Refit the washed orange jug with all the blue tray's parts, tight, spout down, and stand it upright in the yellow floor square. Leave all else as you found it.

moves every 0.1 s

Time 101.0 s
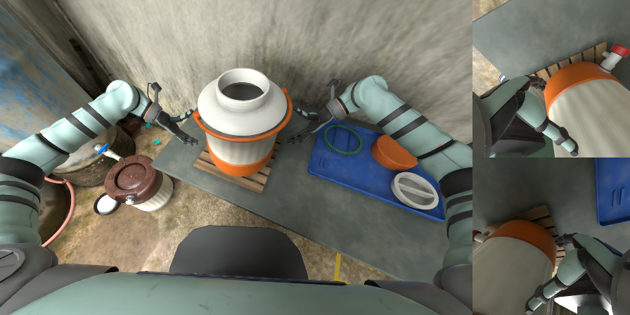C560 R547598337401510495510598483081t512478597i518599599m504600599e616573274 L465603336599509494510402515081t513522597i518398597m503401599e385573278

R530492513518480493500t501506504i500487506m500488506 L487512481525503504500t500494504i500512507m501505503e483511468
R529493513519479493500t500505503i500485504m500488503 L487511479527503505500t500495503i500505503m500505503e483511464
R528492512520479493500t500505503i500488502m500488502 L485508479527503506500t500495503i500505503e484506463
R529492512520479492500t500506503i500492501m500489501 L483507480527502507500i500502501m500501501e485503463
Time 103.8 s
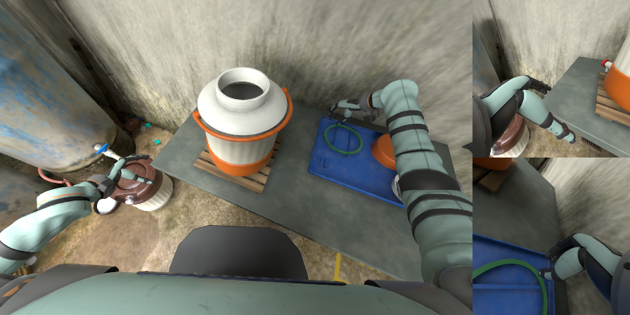C560 R603623366501600500442501581022t513522605i517556605m504557605e606585277 L429615305563572530543500410081t513511603i518412604m503410605e375577206

hold
hold
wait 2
R500498500
L500499500
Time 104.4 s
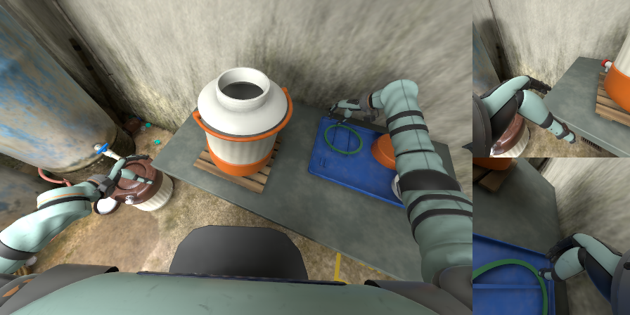C560 R603623366501600500442501581022t513522605i517556605m504557605e606585277 L429615305563572530543500410081t513511603i518412604m503410605e375577206

hold
hold
R500509499501499501500
R500519499
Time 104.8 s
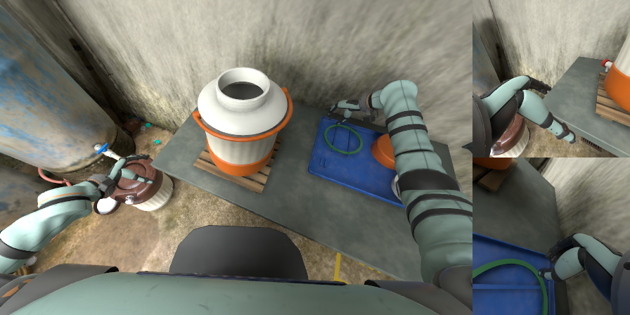C560 R603625366500600500441500581022t513522605i517556605m504557605e605586278 L429615306563572530543500410081t513511603i518412604m503410605e375577207

R500521499
R500519498
R500515498
R500511499
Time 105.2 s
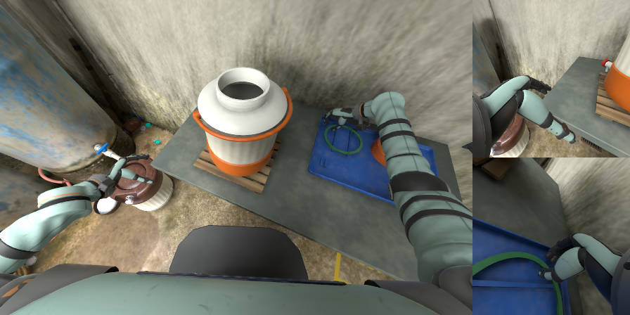C560 R603633366500600500441500581022t513522605i517556605m504557605e603588278 L429615305563572530543500410081t513511603i518412604m503410605e375577206

R499505499
hold
hold
Rt500505499i500498500m500498500
Rt500507499i500496500m500495500
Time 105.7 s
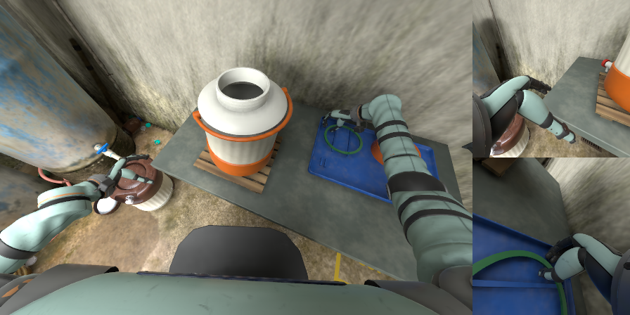C560 R603636366500600500441500581021t513523605i517556605m504556605e602588278 L429615305563572530543500410081t513511603i518412604m503410605e375577207

hold
Rt500504500i500496500m500495500
Rt500503500i500496500m500495500
Rt500503500i500496500m500495500
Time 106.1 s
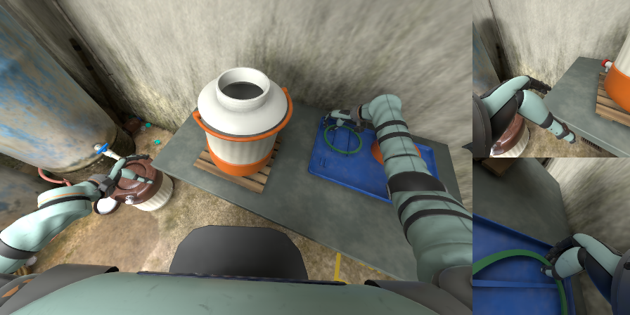C560 R603636366500600500441500581009t513529604i517551605m504550605e602588278 L429615305563572530543500410081t513511603i518412604m503410605e375577207

Rt500504500i500495500m500495500
Rt500499500i500495500m499500500
Rt500501500i500499500m500499500
Rt500505498i500498499m500498499
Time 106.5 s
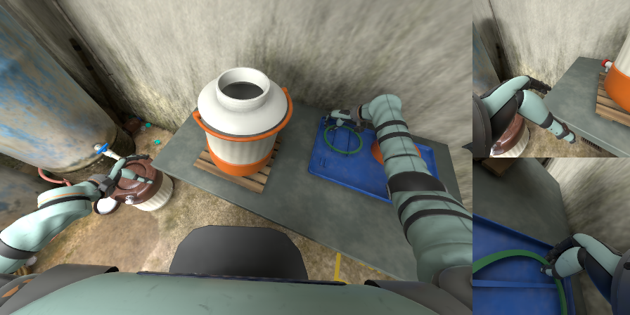C560 R603636366500600500441500581007t513528605i518548606m503548606e602588278 L429615305563572530543500410081t513511603i518412604m503410605e375577207

Rt501511497i500496498m500496499
Rm500497498
Rt501510497i500495498m500496498
Ri499494498
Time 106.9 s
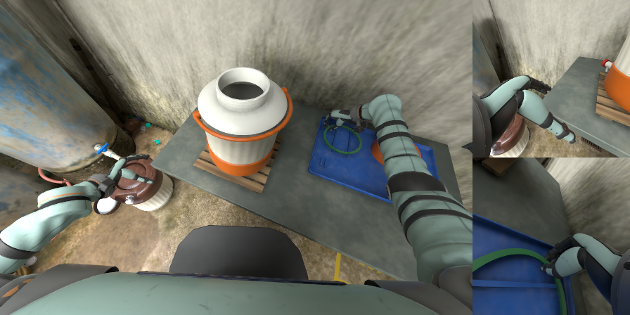C560 R603636366500600500441500581004t513531604i518548605m503547605e602588278 L429615305563572530543500410081t513511603i518412604m503410605e375577207

hold
hold
R500492499
R500483499
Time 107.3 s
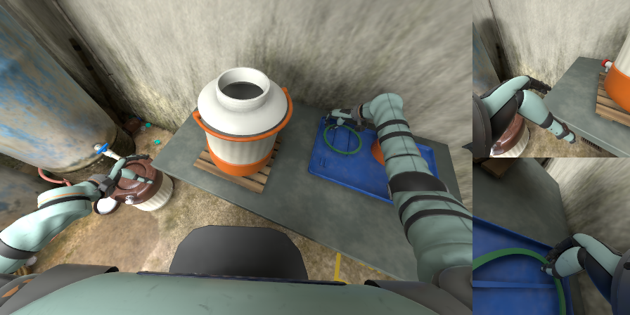C560 R603634366500600500441500581004t513531604i517548605m503547605e603588278 L429615305563572530543500410081t513511603i518412604m503410605e375577207

R499470499
R497458499500501501500
R490454498501503501500
R482454497501506501500
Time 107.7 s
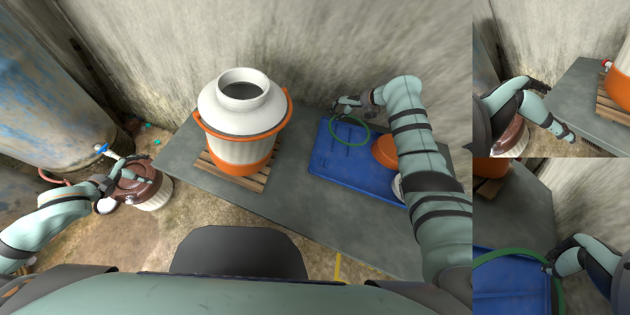C560 R599616366500600502444498583004t513531604i517548605m503547605e607585276 L429615305563572530543500410081t513511603i518412604m503410605e375577207

R476454496501508501500e504495498
R473454497501508501500
R472454497502508501500
R471454496502508501500
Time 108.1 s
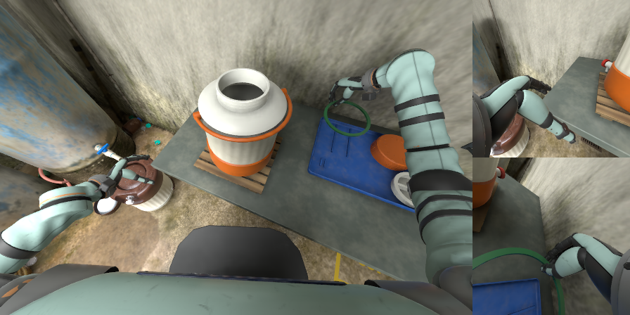C560 R589599365499600504454496589004t513531604i517548605m503547605e609582276 L429616306563572530543500410081t513511603i518412604m503410605e375578207

R471453496501508501500
R472454497501508501500
R471453497502509501500
R471454496502509501500t499509497e493479518
